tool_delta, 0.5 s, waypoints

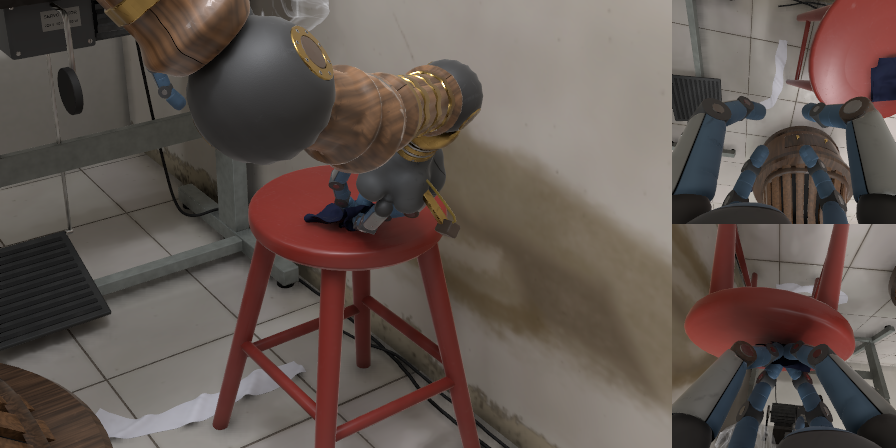R 42 600 1158, -30 79 53, -93 -36 1, 10, tips 0 -14 180, 11 0 180, -1 16 180, -15 1 180. L -182 495 1312, 0 100 1, 100 0 -1, 73, tips 0 46 179, 46 0 179, 0 -46 179, -46 0 179. Camera 1078, 0 47 88, 100 -1 0

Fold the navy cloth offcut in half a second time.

R498502497500500500490t500510500i491500501m501494499r505499499 L500500500500500500501t500500500i500500500m500499500r500500500
